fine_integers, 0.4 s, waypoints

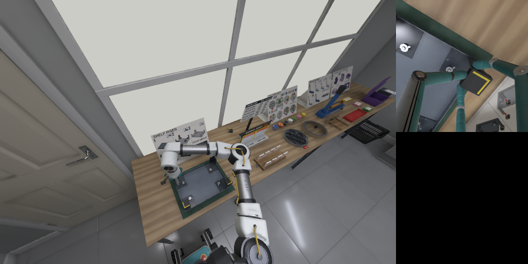R 532 -62 93, 8 -2 -100, 100 1 8, 27, tips 0 4 195, 25 14 198, -25 11 198. Base. Camera 158 -42 969, 59 -29 -75, -44 -90 0
53170,-6224,9255,21610,21828,578,2723,0,438,19508,2484,1370,19755,-2477,1147,19828,0,0,0

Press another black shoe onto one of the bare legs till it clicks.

53374,-6257,9631,21626,21858,451,1103,0,2198,18692,-740,-394,18643,843,-498,18629,23,35,2
